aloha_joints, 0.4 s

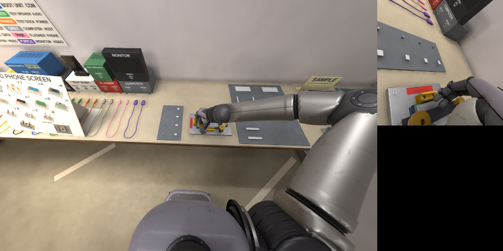R joints 120 39 40 119 55 29 -112, 476 -48 63, 1 0 -100, 83 55 0, 30, tips 5 22 103, 20 65 105, 6 65 105, -9 34 55. Torso joints 763. Base. Head 2 58. Camera 123 0 597, 53 2 -85, 4 -100 0
[2.100, 0.672, 0.704, 2.077, 0.952, 0.509, -1.954, 0.37, 0.005, 0.022, 0.103, 0.020, 0.065, 0.105, 0.006, 0.065, 0.105, -0.009, 0.034, 0.055, 0.763, 0.000, 0.000, 0.000, 0.043, 1.010]

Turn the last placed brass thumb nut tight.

[2.102, 0.728, 0.702, 2.166, 0.877, 0.555, -1.901, 0.47, 0.015, 0.011, 0.105, 0.020, 0.063, 0.105, 0.005, 0.063, 0.105, -0.009, 0.034, 0.056, 0.763, 0.000, 0.000, 0.000, 0.043, 1.010]
